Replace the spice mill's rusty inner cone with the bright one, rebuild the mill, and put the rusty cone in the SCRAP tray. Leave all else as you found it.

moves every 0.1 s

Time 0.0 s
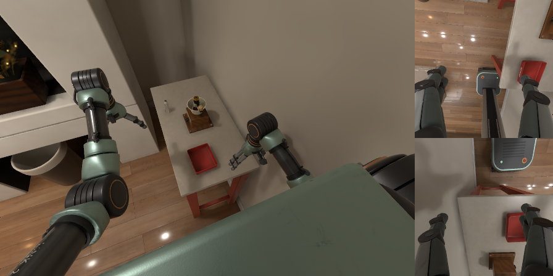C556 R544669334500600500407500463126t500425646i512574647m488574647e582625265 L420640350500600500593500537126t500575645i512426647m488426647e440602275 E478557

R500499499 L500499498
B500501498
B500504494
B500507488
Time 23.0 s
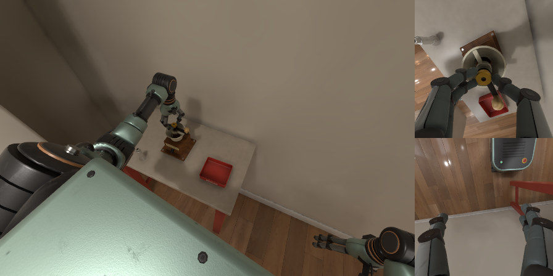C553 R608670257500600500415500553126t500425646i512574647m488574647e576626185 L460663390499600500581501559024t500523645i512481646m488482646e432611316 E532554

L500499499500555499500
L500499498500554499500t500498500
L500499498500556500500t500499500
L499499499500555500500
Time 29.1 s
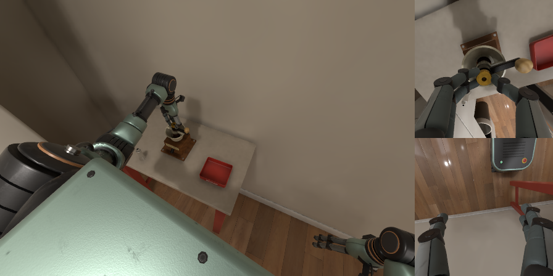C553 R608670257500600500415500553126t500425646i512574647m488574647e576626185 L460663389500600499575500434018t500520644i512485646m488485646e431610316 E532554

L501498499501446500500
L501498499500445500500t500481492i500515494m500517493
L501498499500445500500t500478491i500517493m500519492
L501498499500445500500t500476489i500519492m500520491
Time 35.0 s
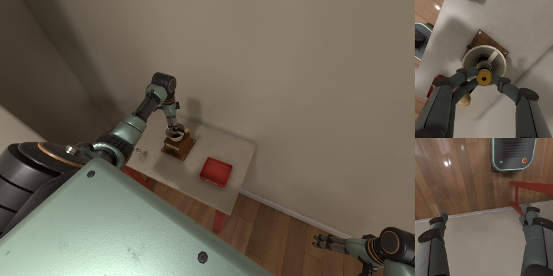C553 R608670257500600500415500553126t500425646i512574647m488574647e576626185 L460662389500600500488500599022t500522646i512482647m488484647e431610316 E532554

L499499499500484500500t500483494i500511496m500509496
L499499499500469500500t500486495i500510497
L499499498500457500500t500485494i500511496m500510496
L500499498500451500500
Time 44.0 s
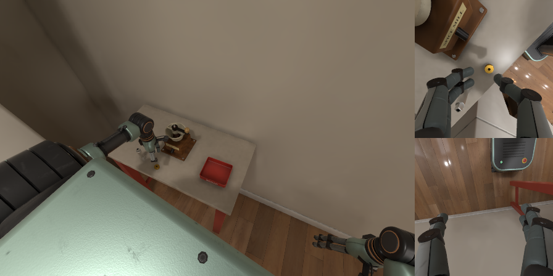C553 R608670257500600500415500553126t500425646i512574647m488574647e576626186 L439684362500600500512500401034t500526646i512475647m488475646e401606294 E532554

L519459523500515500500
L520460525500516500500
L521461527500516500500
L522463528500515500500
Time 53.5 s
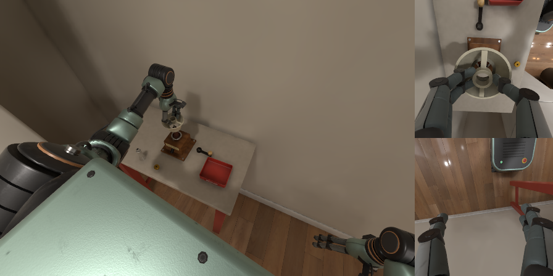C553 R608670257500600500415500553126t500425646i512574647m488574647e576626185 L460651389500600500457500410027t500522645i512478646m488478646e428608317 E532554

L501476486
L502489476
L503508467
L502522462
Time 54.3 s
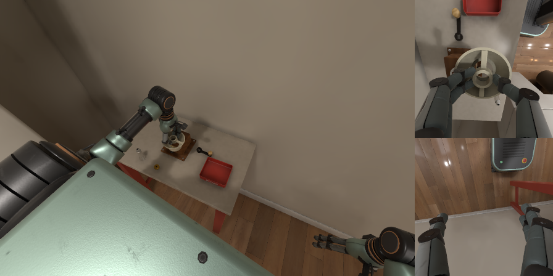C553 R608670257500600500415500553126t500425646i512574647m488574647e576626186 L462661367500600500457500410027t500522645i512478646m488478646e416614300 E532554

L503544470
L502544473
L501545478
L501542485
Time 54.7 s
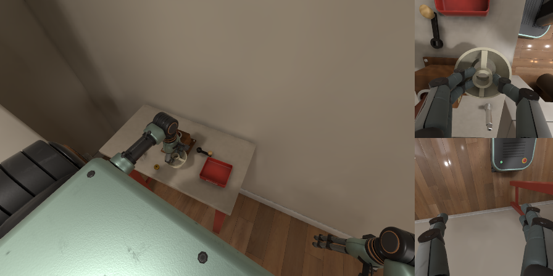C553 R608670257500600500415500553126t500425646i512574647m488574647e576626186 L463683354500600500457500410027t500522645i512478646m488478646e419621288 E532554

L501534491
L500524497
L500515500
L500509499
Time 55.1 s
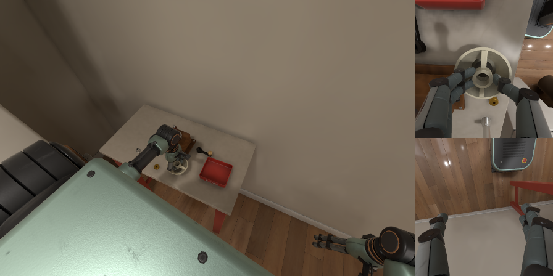C553 R608670257500600500415500553126t500425646i512574647m488574647e576626186 L463695352500600500457500410027t500522645i512478646m488478646e424624284 E532554

L500504499
L499500499
hold
hold
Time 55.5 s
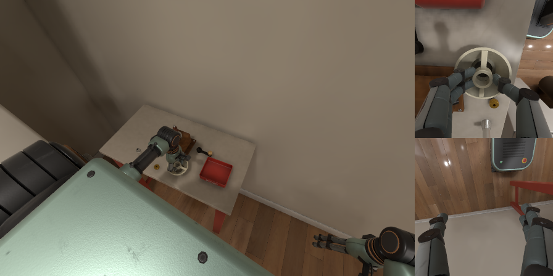C553 R608670257500600500415500553126t500425646i512574647m488574647e576626186 L463697352500600500457500410027t500522645i512478646m488478646e424624284 E532554

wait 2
Lt500490497i500509498m500509498
L500499499500499500500t500501500i500501500m500501500
L500499499500498500500t500501500i500499500m500499500
Lt500502500i500497500m500497500
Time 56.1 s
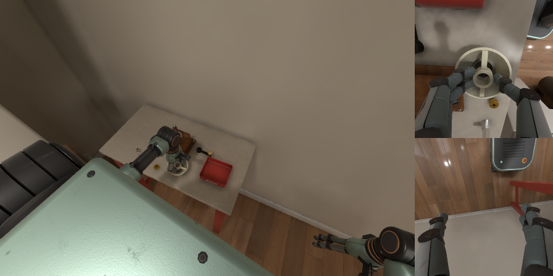C553 R608670257500600500415500553126t500425646i512574647m488574647e576626186 L463697352500600500458500409030t500524645i512477647m488477647e424624284 E532554

L500494499t500502500i500496500m500496500
L500488500t500504500i500495500m500495500
L499477501t500504500m500497500
L498467504
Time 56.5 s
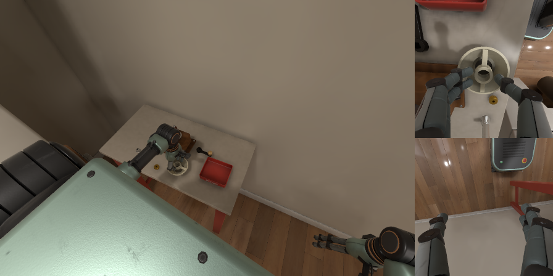C553 R608670257500600500415500553126t500425646i512574647m488574647e576626186 L463693352500600500459500409037t500527645i512473647m488473647e422623285 E532554

L498460513
L498458522
L498459528
L497460532500501500500
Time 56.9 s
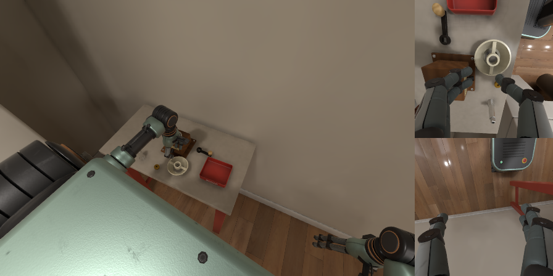C553 R608670257500600500415500553126t500425646i512574647m488574647e576626186 L463676360500600500459500409040t500529645i512472647m488472647e419618295 E532554

L497463533
L497464535
L496468538
L496475538500501500500
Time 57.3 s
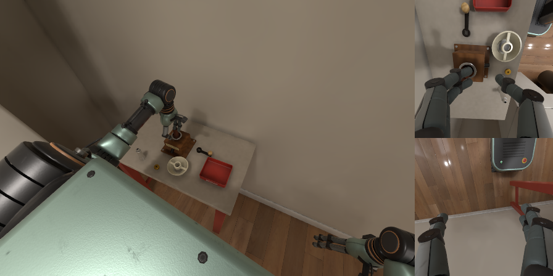C553 R608670257500600500415500553126t500425646i512574647m488574647e576626186 L461659377500600500458500409040t500529645i512472647m488472647e422612309 E532554

L497488534
L498503527
L499520515
L499532506
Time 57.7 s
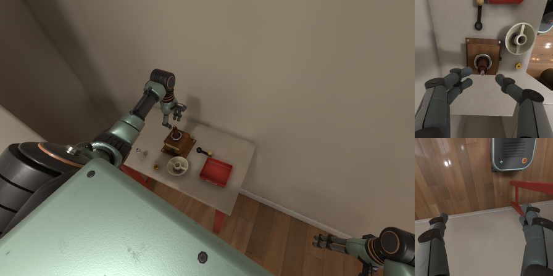C553 R608670257500600500415500553126t500425646i512574647m488574647e576626185 L460660389500600499457500410040t500529645i512472647m488472647e430610316 E532554

L499536500
L499534498
L500525498
L500515499
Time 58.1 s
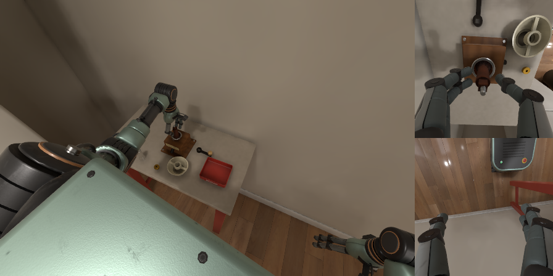C553 R608670257500600500415500553126t500425646i512574647m488574647e576625185 L460674389500600500457500410040t500529645i512472647m488472647e434613314 E532554

L500507499
hold
hold
hold
Lt500495500i500506500m500505500
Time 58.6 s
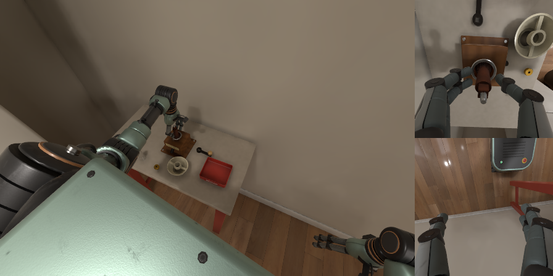C553 R608670257500600500415500553126t500425646i512574647m488574647e576626185 L460676389500600500457500410040t500529645i512472647m488472647e434613314 E532554

hold
Lt500495500i500506500m500505500
Lt500495500i500506500m500505500
Lt500495500i500506500m500505500
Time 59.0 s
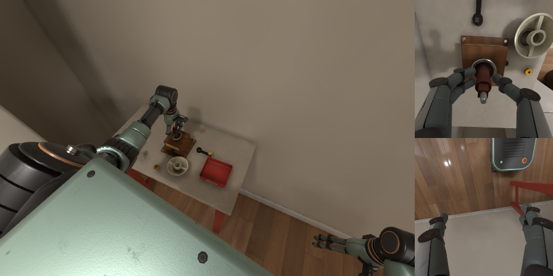C553 R608670257500600500415500553126t500425646i512574647m488574647e576626185 L460676389500600500457500410028t500523645i512478647m488477647e434613314 E532554

Lt500495500i500506500m500505500
Lt500495500i500506500m500505500
Lt500495500i500506500m500505500
Lt500501500i500506500m500505500
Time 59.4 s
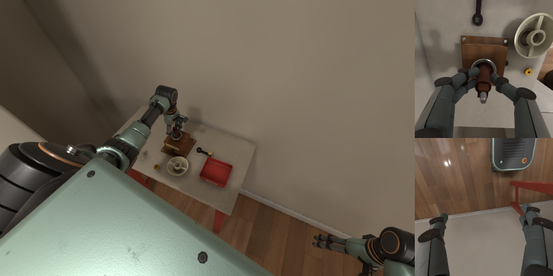C553 R608670257500600500415500553126t500425646i512574647m488574647e576626185 L460676389500600500457500410017t500518646i512484647m488483647e434613314 E532554

Lt500501500i500501500m500505500
Lt500491497i500507497m500505498
Lt500481493i500512495m500510496
Lt500479491i500514494m500512494
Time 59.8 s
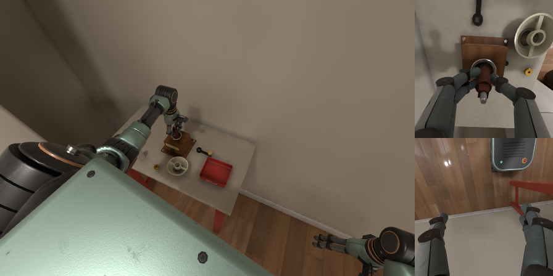C553 R608670257500600500415500553126t500425646i512574647m488574647e576626185 L460676389500600500457500410014t500517646i512486647m488485647e434613314 E532554

Lt500484493i500511495m500510496
L500495499i500512495
L500490499t500485494
L500479500t500484493i500513495m500511495
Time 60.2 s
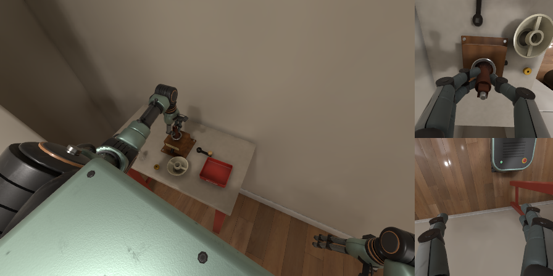C553 R608670257500600500415500553126t500425646i512574647m488574647e576626185 L460674389500600500457500410014t500517645i512486647m488485646e434613314 E532554

L500467499t500482492i500514494m500513495
L500457499t500480491i500516493m500514494
L500454499t500479490i500517493m500515494
L501456499
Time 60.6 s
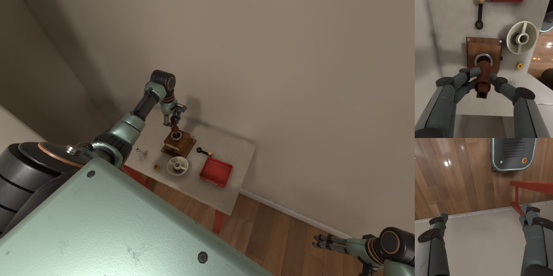C553 R608670257500600500415500553126t500425646i512574647m488574647e576625185 L460657389500600500457500410013t500516645i512486647m488485646e430610316 E532554

L501462498
L508473493
L519487483
L529499475
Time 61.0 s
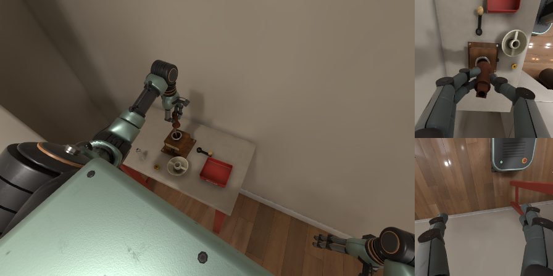C553 R608670257500600500415500553126t500425646i512574647m488574647e576625185 L466649385500600500457500410013t500516645i512486647m488485646e430609316 E532554

L536509469
L539517467
L540523467
L537525469
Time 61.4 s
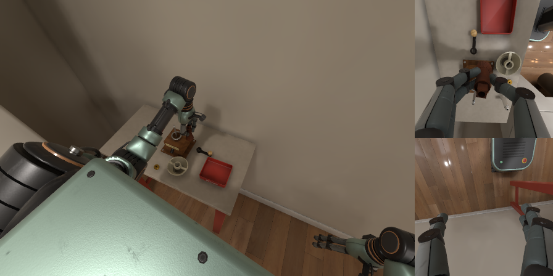C553 R608670257500600500415500553126t500425646i512574647m488574647e576626185 L482657372500600500457500410013t500516645i512486647m488485646e440619307 E532554

L536526469
L536528469
L536528470
L535529470
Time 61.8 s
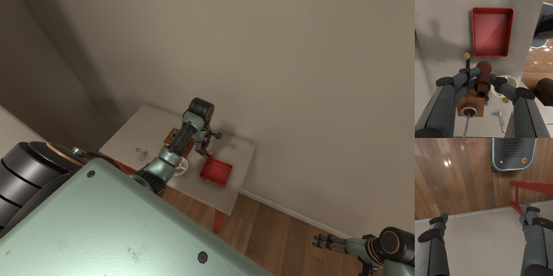C553 R608670257500600500415500553126t500425646i512574647m488574647e576626185 L498670359500600500457500410013t500516645i512486647m488485646e455626294 E532554

L535529470
L532528472
L529527474
L521522482
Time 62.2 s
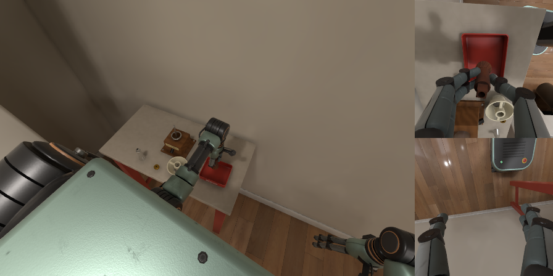C553 R608670257500600500415500553126t500425646i512574647m488574647e575626186 L511683348500600500457500410013t500516645i512486647m488485646e467628282 E532554

L511517490
L503510496
L500503498
hold
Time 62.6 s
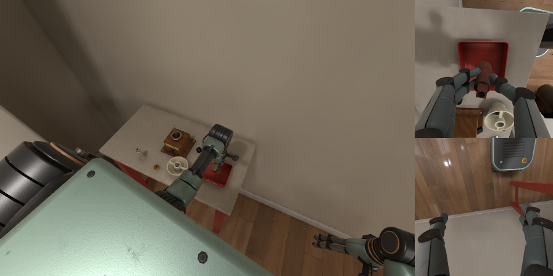C553 R608670257500600500415500553126t500425646i512574647m488574647e575626185 L513687346500600500457500410013t500516645i512486647m488485646e470628279 E532554

hold
hold
L499501500
L499506500
L499512500
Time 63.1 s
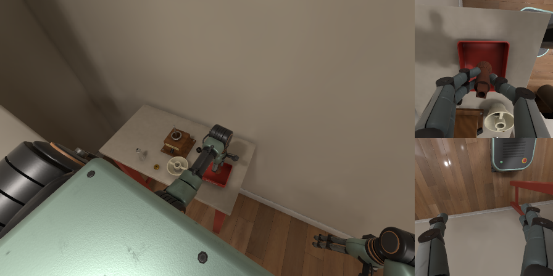C553 R608670257500600500415500553126t500425646i512574647m488574647e575626186 L513688346500600500457500410013t500516645i512486647m488485646e470628279 E532554

L499516499
L499516499
L499513499
L499509499
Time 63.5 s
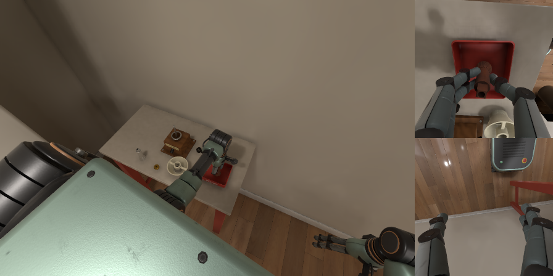C553 R608670257500600500415500553126t500425646i512574647m488574647e575626185 L513695346500600500457500410013t500516645i512486647m488485646e469628280 E532554

L499506499
hold
hold
hold
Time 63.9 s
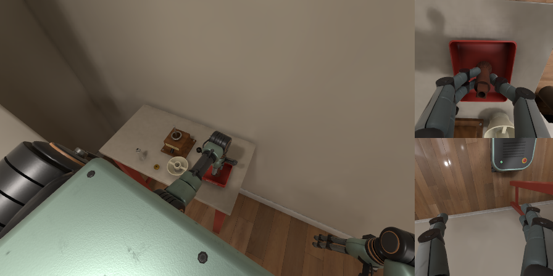C553 R608670257500600500415500553126t500425646i512574647m488574647e575626186 L513697346500600500457500410013t500516645i512486647m488485646e469628280 E532554

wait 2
L499500500500501500500t500490496i500509497m500508497
Lt500501500i500501500m500501500
L499500500500502500500t500501500i500498500m500498500
L500499499t500502500i500497500m500497500
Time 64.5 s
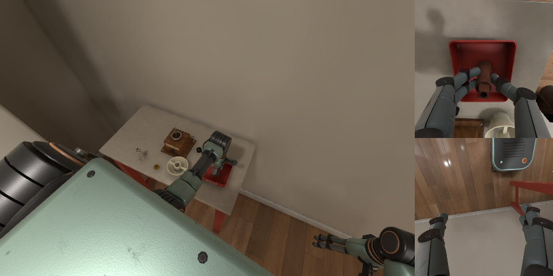C553 R608670257500600500415500553126t500425646i512574647m488574647e575626186 L513697346500600500455500411017t500519646i512485647m488485647e469628281 E532554

L499494499t500502500i500496500m500496500
L499486499t500507500i500490500m500492500
L499475499t500507500m500492500
L499468499t500504500m500495500
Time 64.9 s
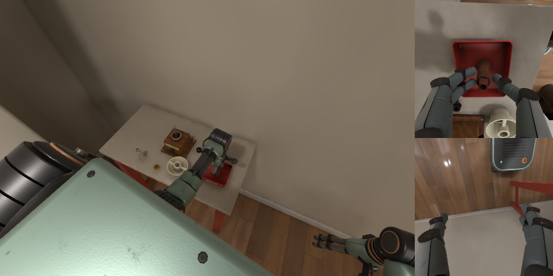C553 R608670257500600500415500553126t500425646i512574647m488574647e575626186 L513692346500600500455500411030t500524646i512477647m488477647e469628279 E532554

L496470500
L491477502
L478483505
L465487508
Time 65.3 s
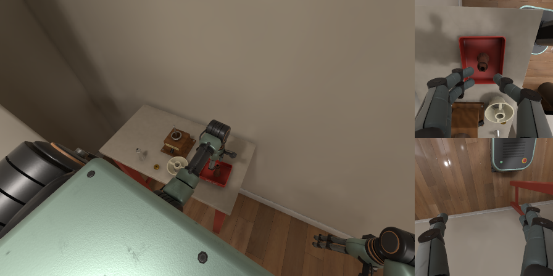C553 R608670257500600500415500553126t500425646i512574647m488574647e575626186 L508681347500600500455500411033t500526646i512475647m488476647e466629280 E532554

L453491510
L448493511
L446494512
L446496511
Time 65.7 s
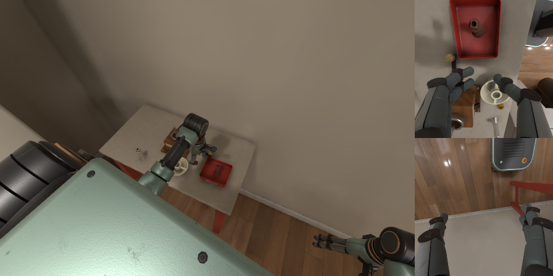C553 R608670257500600500415500553126t500425646i512574647m488574647e576626186 L491678352500600500455500411033t500526646i512474647m488476647e445628285 E532554

L446497511500499500500
L446497512
L447498512
L447499511
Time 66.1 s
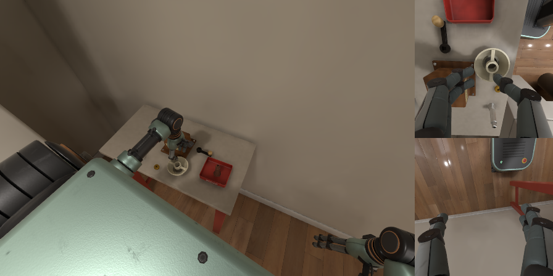C553 R608670257500600500415500553126t500425646i512574647m488574647e576626186 L465677358500600500456500410033t500526646i512474647m488476647e420620291 E532554

L446499511
L446499512
L447501511500499500500
L447502511i500501500
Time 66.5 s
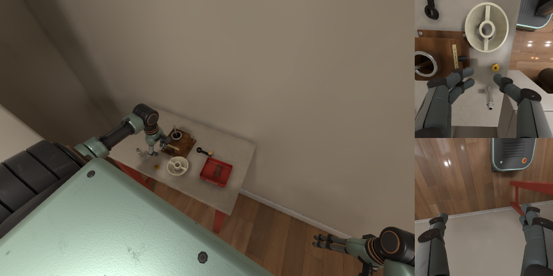C553 R608670257500600500415500553126t500425646i512574647m488574647e576626186 L441677363500600500456500410033t500526646i512474647m488476647e401604296 E532554

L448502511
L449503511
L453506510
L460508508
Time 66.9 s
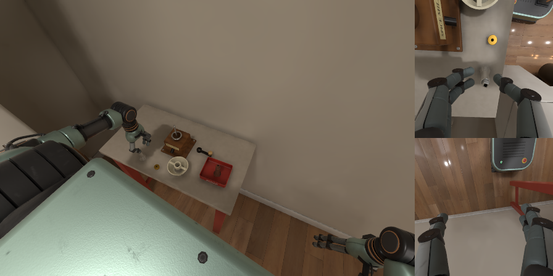C553 R608670257500600500415500553126t500425646i512574647m488574647e576626186 L422679368500600500457500410033t500526646i512475647m488476647e392592299 E532554

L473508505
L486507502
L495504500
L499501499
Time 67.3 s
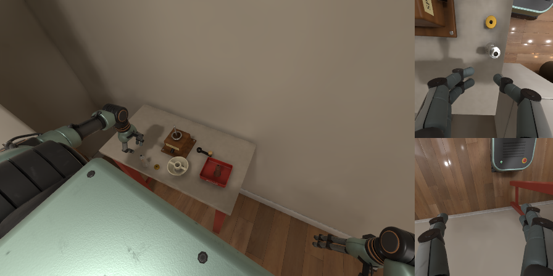C553 R608670257500600500415500553126t500425646i512574647m488574647e576626186 L412683370501600500456500410033t500526646i512475647m488476647e393593300 E532554

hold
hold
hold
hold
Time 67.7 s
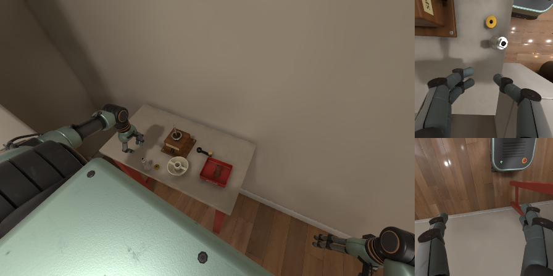C553 R608670257500600500415500553126t500425646i512574647m488574647e576626186 L412683370500600500456500410033t500526646i512475647m488476647e393593300 E532554

L501498498
L503498495
L506497491
L511494484
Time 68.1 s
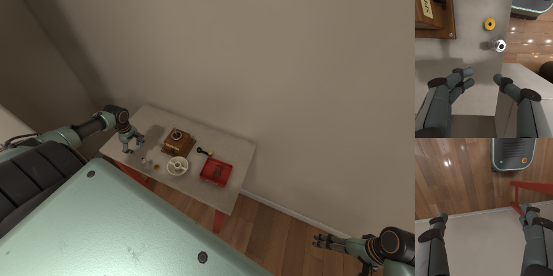C553 R608670257500600500415500553126t500425646i512574647m488574647e576626186 L413683368500600500456500410033t500526646i512475647m488476647e391592299 E532554

L515492477
L518494473
L518498474500499500500
L512503483
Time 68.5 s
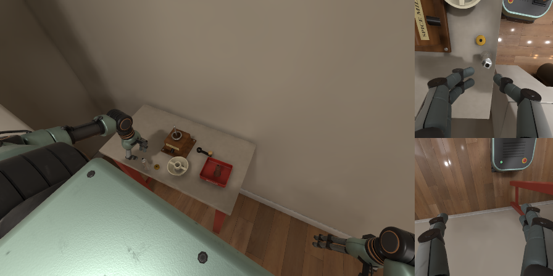C553 R608670257500600500415500553126t500425646i512574647m488574647e576626186 L420681359500600500457500410033t500526646i512475647m488476647e386585297 E532554

L506506491
L502505497
hold
hold
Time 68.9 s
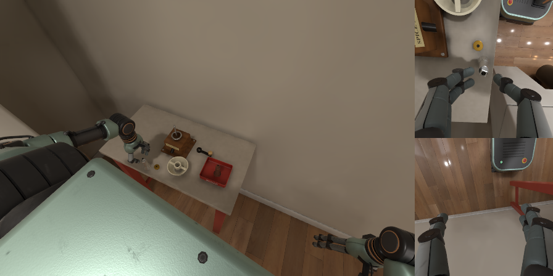C553 R608670257500600500415500553126t500425646i512574647m488574647e576626186 L422683357500600500457500410033t500526646i512475647m488476647e387588295 E532554

hold
L500502499t500499500i500502500m500501500
L500507499t500495499i500504499m500503499
L500515499t500499500i500501500m500501500
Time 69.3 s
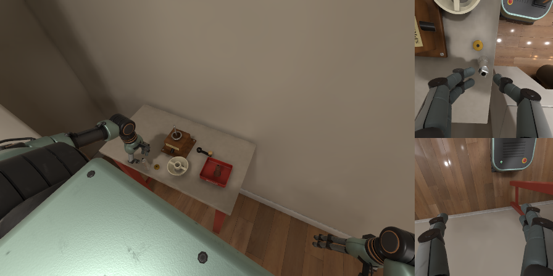C553 R608670257500600500415500553126t500425646i512574647m488574647e576626186 L421685357500600500457500410031t500524645i512477647m488476646e388590294 E532554

L500521500
L500524500
L500524499
L500518498
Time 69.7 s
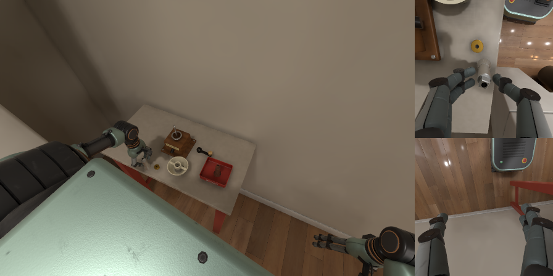C553 R608670257500600500415500553126t500425646i512574647m488574647e576626186 L421695357500600500457500410030t500524645i512477647m488477647e395601291 E532554

L500510498
L500504499
hold
hold
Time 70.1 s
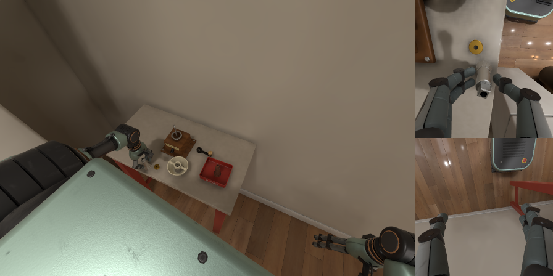C553 R608670257500600500415500553126t500425646i512574647m488574647e576626186 L421698357500600500457500410030t500524645i512477647m488477647e397604290 E532554

L500498499
Lt500496500i500505500m500504500
Lt500495500i500506500m500505500
Lt500495500i500506500m500505500
Lt500495500i500506500m500505500
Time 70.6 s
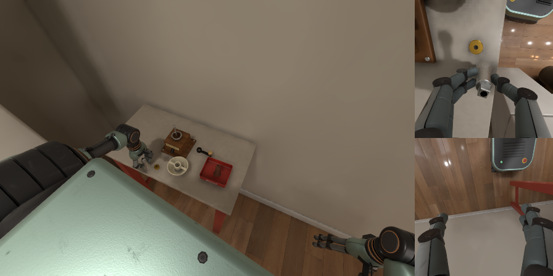C553 R608670257500600500415500553126t500425646i512574647m488574647e576626186 L421698357500600500457500410021t500520646i512483647m488481647e397604290 E532554

Lt500499500i500506500m500505500
Li500506500m500505500
Lt500501500i500501499m500505500
Lm500505500
Lt500498500i500503499m500501500
Lt500490496i500510497m500505497
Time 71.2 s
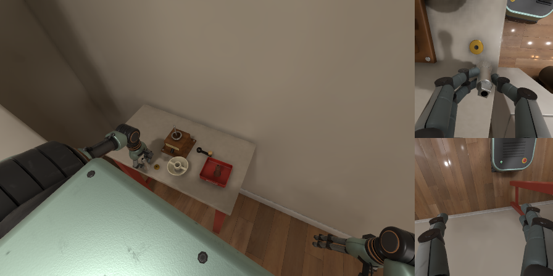C553 R608670257500600500415500553126t500425646i512574647m488574647e576626186 L421698357500600500457500410018t500521646i512485647m488487647e397604290 E532554

Lt500483493i500514495m500510495
Li500514495m500511495
L500498499i500514495
L500493499t500484494m500511496
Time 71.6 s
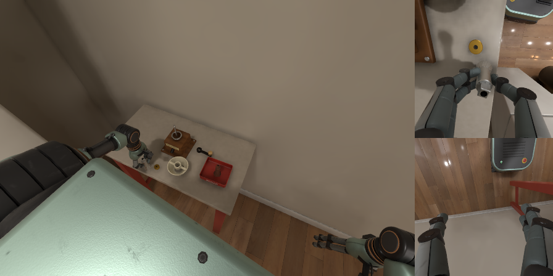C553 R608670257500600500415500553126t500425646i512574647m488574647e576626186 L421698357500600500457500410014t500518645i512486647m488488646e397604290 E532554

L501486500
L503475502500499500500t500484493i500515494
L505464504500497500500t500483493i500516493m500512495
L511457507500495500500t500481491i500518492m500514494
